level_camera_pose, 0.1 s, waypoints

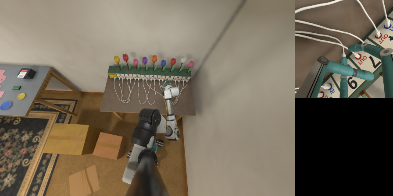R 191 1074 618, -16 76 62, -19 -64 74, 46, tips 0 53 154, 15 9 200, -15 9 199. Base. Head -72 66. Camera 1991, 0 91 40, 100 0 0
R548769404484576562481436574046t500500500i500500500m500500500 B500500500 E500500

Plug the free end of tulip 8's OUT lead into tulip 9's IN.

R547769404482576562479436574045
